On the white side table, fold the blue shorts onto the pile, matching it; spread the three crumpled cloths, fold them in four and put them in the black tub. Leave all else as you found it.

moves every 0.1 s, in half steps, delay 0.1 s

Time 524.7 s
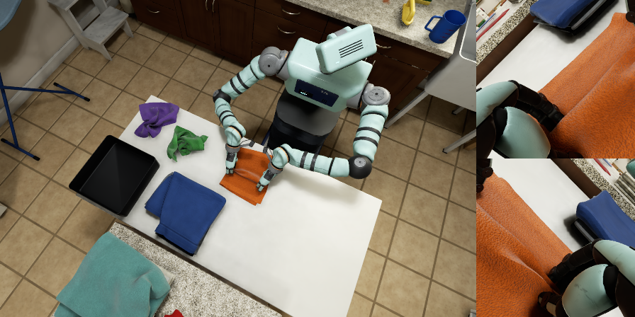C568 R497799356509599494463498407006t515533602i518552605m504552605e482785446 L531799339490599503550502587032t513486605i518442606m504440605e616735338

Rm500486494 Lt500495500i499507499m500504500
Lt500495500i500508499m500505500
Lt500494500i500507500m500505500
Lt500494500m500505500
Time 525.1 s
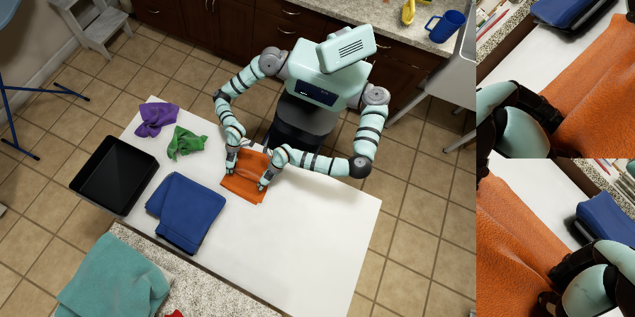C568 R497799356509599494463498407006t515533602i518552605m504552605e482785446 L531799339490599503550502587023t513482605i518449606m504444605e616735338

Lt500494500i500506500m500505500
Lt500493499i500508499m500506499
Ri498475488 Lt500492500i500509499m500506500
Li500508498
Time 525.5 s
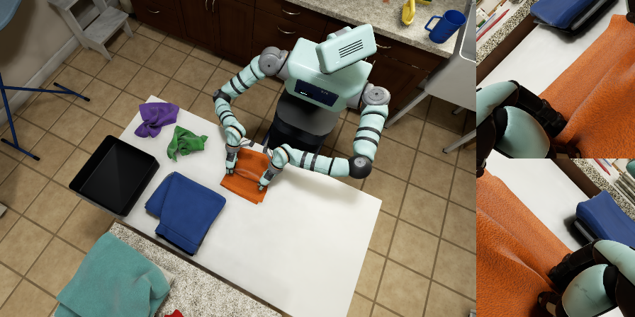C568 R497799356509599494463498407006t515533602i518552605m504552605e482785446 L531799339490599503550502587016t513479605i518453606m504448605e616735338

Lt499498500i500508498m500505500
Rm500485494 Li499504499m500506499
Rt503530483 Li499503499m500507499
hold
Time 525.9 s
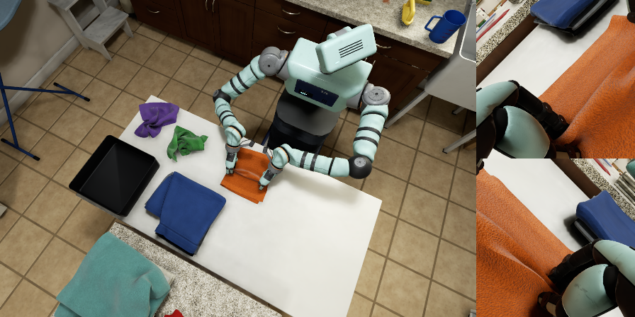C568 R497799355509599494463498407006t515533602i518551605m505551605e482785445 L531799339490599503550502587014t513480606i518456606m504452606e616735338

Lt500487497i499508497m500503498
Lt502471491i498517493m500507496
Ri498474487 Lt504459481i497524486m500512493
Lt505458478i496525484m500513493
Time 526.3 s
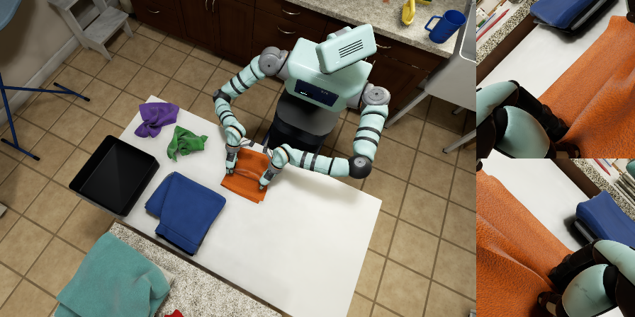C568 R497799356509599494463498407006t515533602i518551605m505551605e482785445 L531799339490599503550502587005t513476605i518459605m503457604e616735338

Rt503531482 Lt505459478
Rm499485493 Li496526483
hold
Lt504460478i495527483m497510495
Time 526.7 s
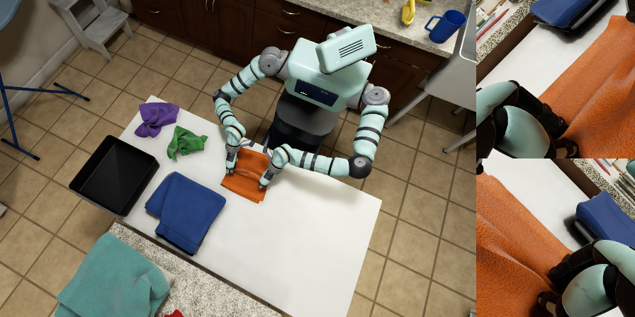C568 R498799355509599494463498407005t515533602i518551605m502551605e482785445 L531799339490599503550502587004t514475605i518459605m507457604e616735338

Rm502485493
hold
hold
Lm497511494
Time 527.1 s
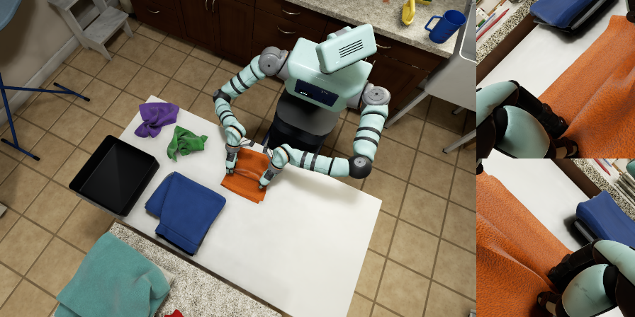C568 R497799356509599494463498407005t516533602i519551605m506551605e482785445 L531799339490599503550502587004t514474605i518459605m507457604e616735338

hold
Lt504460477
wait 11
R503486500500500500500 L502482499
R502468503498500501500 L503464498498500501500
R502452503497500502500e495488489 L502452499497500502500e504468499
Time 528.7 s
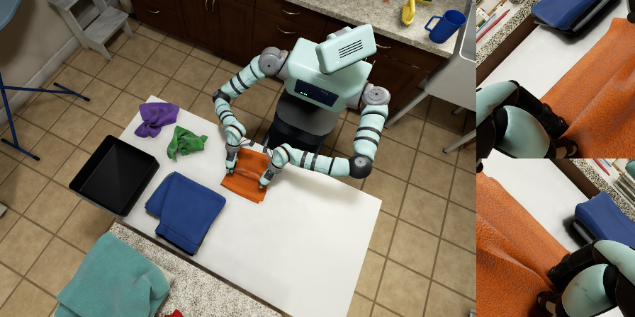C568 R497796356509599493463497407005t516533603i519551605m506551606e481784445 L531796339490599503550503587004t514474605i518459605m506457604e617733338

R504442505495500504500 L503444500495500504500m498512494
R504436505494500502500 L502436499495500504500
R502434503494500502500 L500434497495500504500
R503432500494500502500 L500432497494500502500t504459477
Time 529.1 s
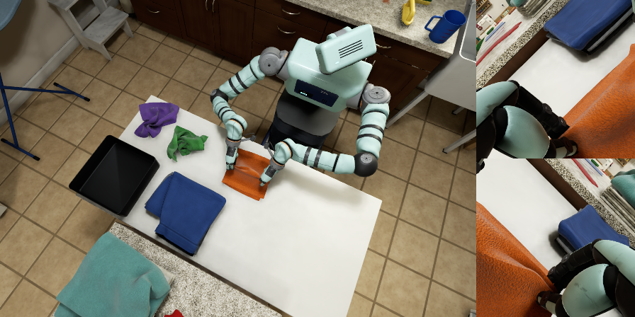C568 R497783356507599489463493407005t516533602i519551605m506551606e478779442 L530783338487599499550507587004t514474605i518459605m505457604e618725338

R503430500495500504500 L500430497492500503500i495528482
R501426502494502505500 L499426496494500505500
R502424499494502505500e490464475 L499426496494500505500
R500426497492502506500m498484492e493466473 L501428494492500503500
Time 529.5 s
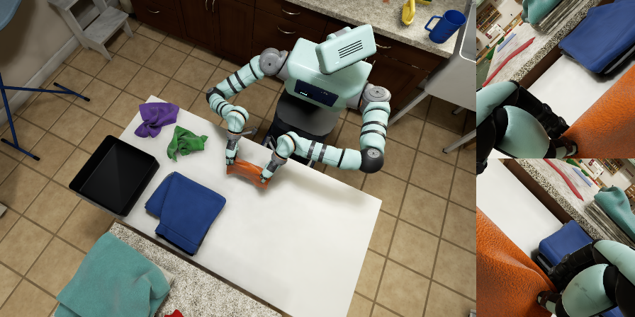C568 R497768356504599485462487408005t516533602i519552606m506551606e475770437 L530768337485599494549513586004t514474605i518458605m505457605e620716339

R501428494492500506500 L501428494491500504500
R500432493494500505500 L499430496492500506500
R497434492494502505500i497473486 L498434494494500505500
R498438494492502503500t503531481 L500438493494500505500
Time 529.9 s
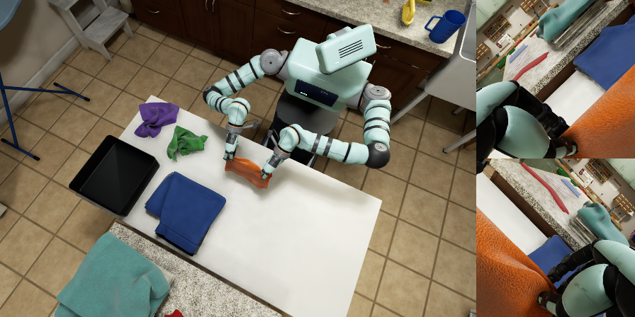C568 R496752354500598479462480410005t515533602i519552606m499550605e472761432 L529751335481597488549520585004t514474604i518458605m505457605e621709340

R498442494494500505500 L499442496494500505500
R500450493495500504500e502478479 L499450496495500504500
R500458493495502504500e505486479 L500458497495500504500
R500474497 L503476498
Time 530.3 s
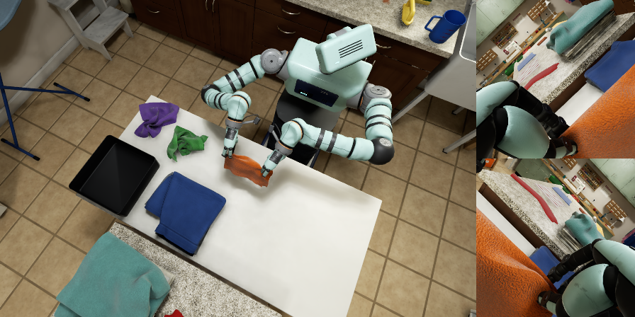C568 R495742352497597475462476411004t515534602i519552606m499550605e472754429 L528742334479597485548524584003t514474604i518458605m505457605e622705342

L503490500
L501496502
hold
hold
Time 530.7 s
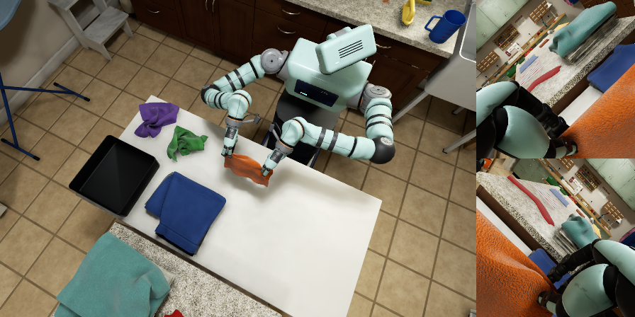C568 R495742352497597475462476411004t515534602i519552606m499550605e472753428 L528742334479596484548524584003t514474604i518458605m505457605e622704342

hold
hold
hold
L506498501
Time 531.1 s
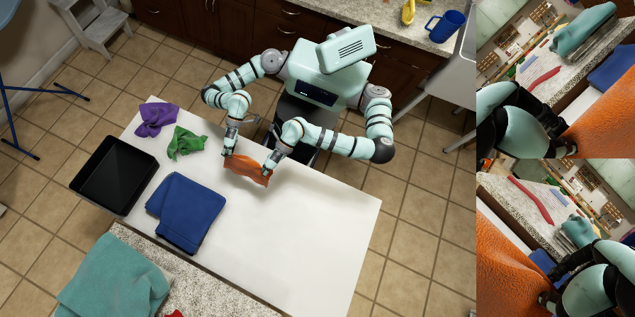C568 R495742352497597475462476411004t515534602i519552606m499550606e472754428 L528742334479596484548524584003t514474604i518458605m505457605e622704342

hold
hold
hold
hold
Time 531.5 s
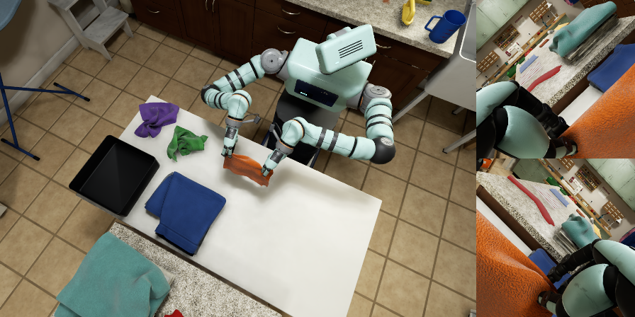C568 R495742352497597475462476411004t515534602i519552606m499550606e472754428 L528742334479596484548524584003t514474604i518458605m505457605e622704342

hold
hold
B501497500
B502491500
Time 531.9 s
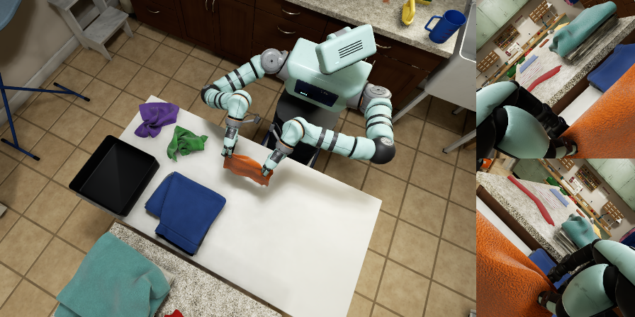C568 R495742352497597475462476411004t515534602i519552606m499550606e471754428 L528742334479596484548524584003t514474604i518458605m505457605e622704342

B503484500
B505476500
B507469499
B508462499
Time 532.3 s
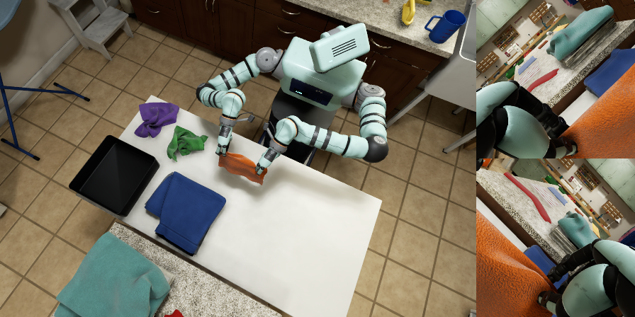C568 R486742354497597475462476411004t515534602i519552606m499550606e462754431 L519742336478596485548524584003t514474604i518458605m505457605e612704344

B510456499
Li495528482 B511451499
B512446499
B513441499
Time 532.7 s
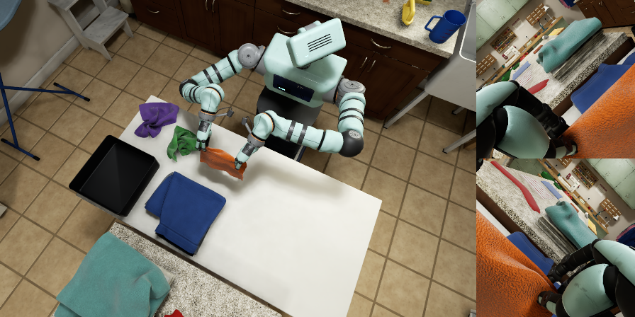C568 R461742360497597476462476411004t515534602i519552606m499550606e441754436 L494742342479596485548524584003t514474604i518458605m505457605e590704349

B514438499
B514435499
B514433499
B515431499
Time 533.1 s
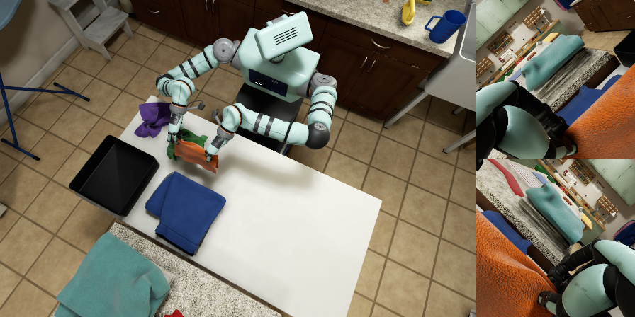C568 R435742367497597476462476411004t515534602i519552606m499550606e412754444 L468742349479596485549524584003t514474604i518458605m505457605e562704356

B515430499
B515431499
B515433498
B515434498
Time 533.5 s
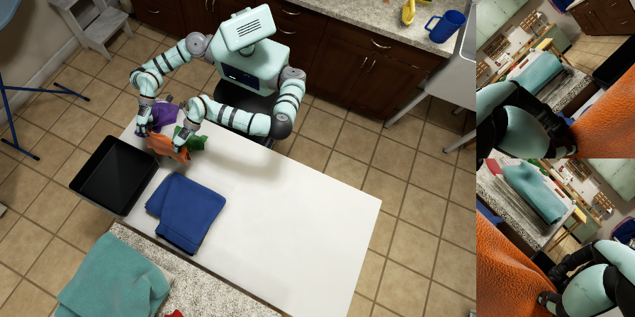C568 R404742375497597475461476411004t515534602i519552606m499550606e382754452 L437742357479596485549524584003t514474604i518458605m505457605e531704364

L506496501 B514437499
B513440499
B512444499
B511449499
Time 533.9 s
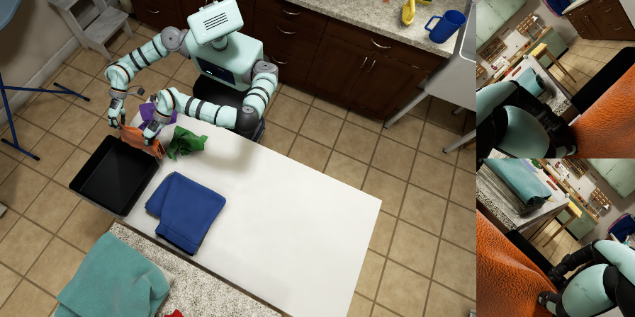C568 R378742382497597475461476411004t515534602i519552606m499550606e355753459 L410742364479597485549524584003t514474604i518458605m505457605e505704370

B510455499
B508461500
B507468500
B506474499
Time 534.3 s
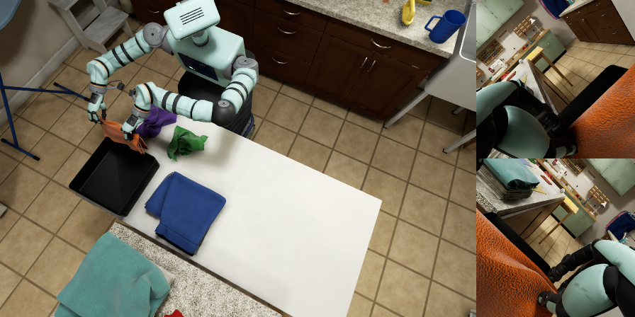C568 R360742387497597475461476411004t515534602i519552606m499550606e338753464 L392742369479597485549524584003t514474604i518458605m505457605e487704375

B504481499
B502489500
Ri497473486
hold
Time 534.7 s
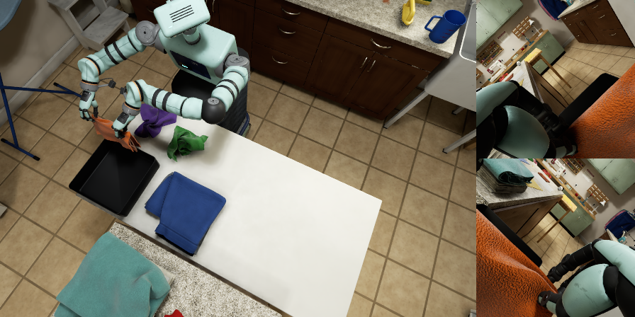C568 R354742389497597475461476411004t515534602i519552606m499550606e332753465 L387742370479597485550524583003t514474604i518458605m505457605e482704376

hold
hold
hold
hold
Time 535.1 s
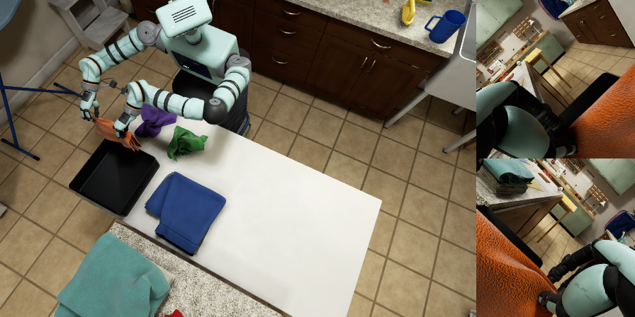C568 R355742389496597475461476411004t515534602i519552606m499550606e333754466 L387742370479596485549524583003t514474604i518458605m505457605e481704376

hold
hold
hold
hold
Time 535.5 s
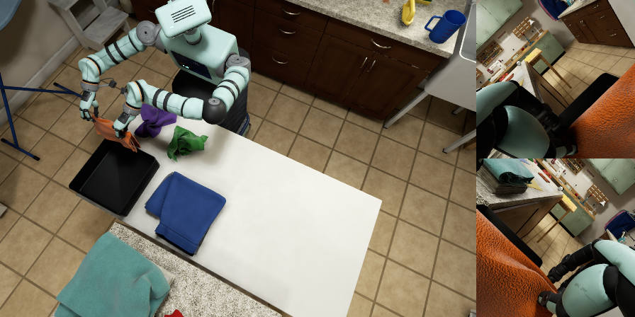C568 R355742389496597475461476411004t515534602i519552606m499550606e333754466 L387742370479596485549524583003t514474604i518458605m505457605e481704376

R501496484498500501500 L501498484498500501500
R501496467497500502500 L501498467497500502500
R503496456495502504500 L503498456495500504500
R502494452494502505500 L504496450494500505500
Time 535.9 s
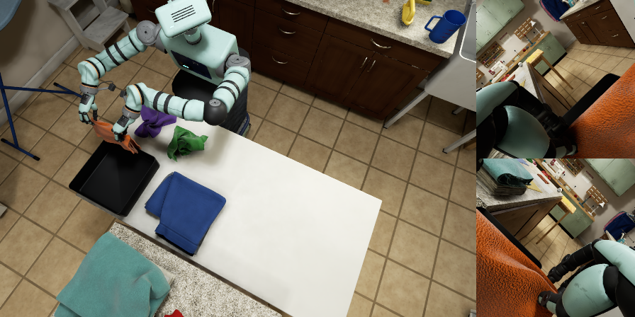C568 R354742382495596474461474412004t515534602i519552606m499550606e335754461 L387742364478596483549526583003t514474604i518458605m505457605e483707375

R501494447494502505500 L500496448494500505500
R497496445492502506500 L497496445492498503500
R493496443492502506500 L495496442492498503500
R491496440492502506500 L491496440492500506500
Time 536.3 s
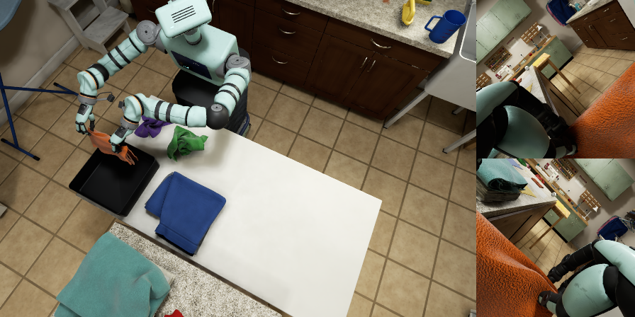C568 R353742370492595470460469413004t515534602i519552606m499550606e340755454 L386742351476594478548531582003t514473604i518458605m505457605e483710374

R487496438490502507500 L487498441492500506500
R483496438490500507500 L482498441492500506500
R477498440489500505500 L478500439490500507500
R474502440487500507500 L474502440487500507500e469520505
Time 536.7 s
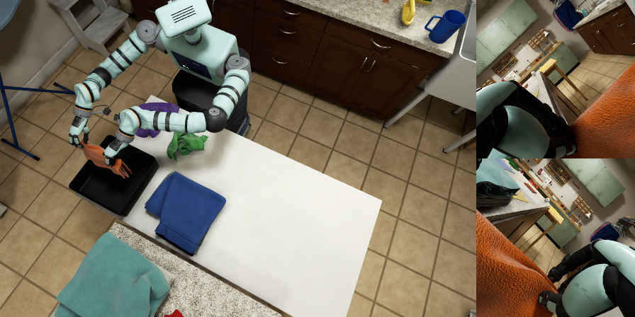C568 R349742355488593465461463416004t515534602i519552606m499550606e344753448 L382742337472592473547538580003t514473604i518458606m505456605e480715373

R471506439486500508500 L472508441487500507500m500513492
R469512441485500506500 L472514441487502509500
R472516444485500506500 L475518444487502509500
R475520449486500508500t503530482 L476520450487502507500
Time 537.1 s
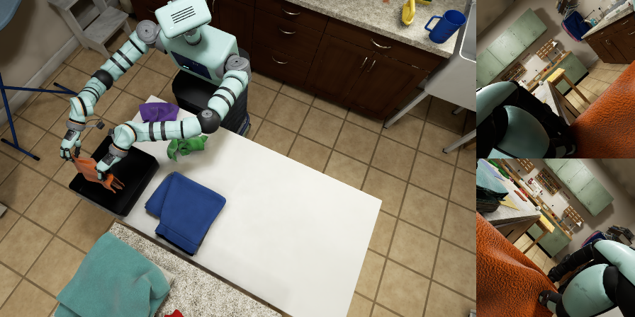C568 R342745341484589457463454419004t515535602i519553606m499550606e348753444 L375745323467588466545547576003t514473604i518458606m502457605e473720375

R480524458487500507500 L481524460487502507500
R484528467486500505500m505484492 L485528469489502508500
R487532475486500505500 L488534474490502507500
R490538480489500505500i497471485 L492538479490502507500
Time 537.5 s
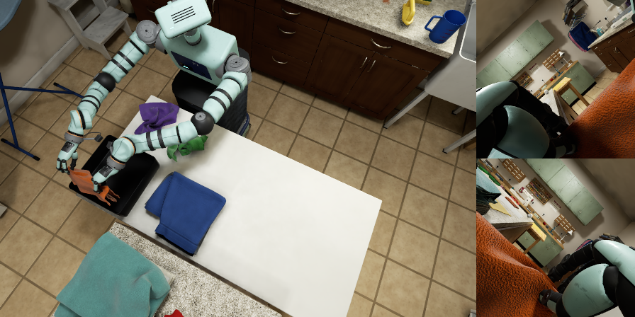C568 R338753332480583448466445424004t516535602i519553606m504551607e350755442 L370753314463583459544555571003t514473604i518457606m502457605e467727377

R494540485491500504500 L494540485492500506500
R496536488492500503500 L497536490494500505500
R498520497 L500520497
R501504502
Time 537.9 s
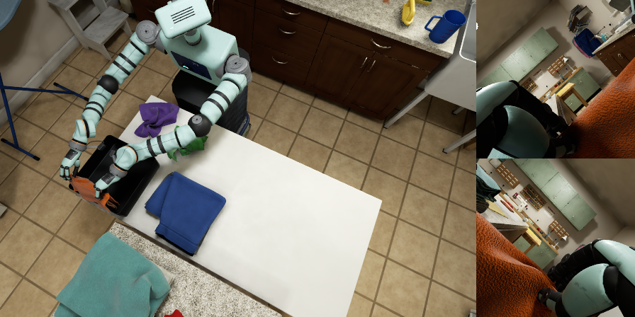C568 R337760329479581445467441426004t517536602i520553606m505551607e352759443 L369760311460581456543558569003t514472604i518457606m502457605e465733378

L504496505498500501500
hold
hold
hold
